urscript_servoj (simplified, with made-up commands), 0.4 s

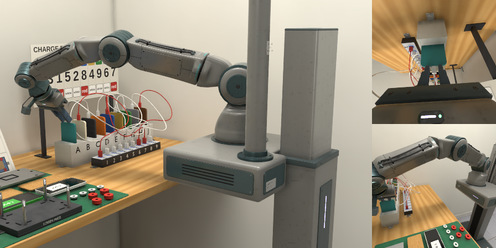R joints -24 70 -13 42 -27 82 -67, 735 85 173, 2 -66 -75, 100 4 0, 21. Torso joints 588. Base. Camera -658 1197 503, 59 -78 -20, -79 -61 0
servoj([-0.4165, 1.2250, -0.2353, 0.7356, -0.4793, 1.4291, -1.1743])
rq_move(206)
set_torso([0.588])
set_base([0.000, 0.000, 0.0000])

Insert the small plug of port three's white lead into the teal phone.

servoj([-0.4460, 1.1825, -0.2334, 0.7535, -0.4779, 1.4649, -1.1691])
set_base([0.000, 0.000, -0.0001])
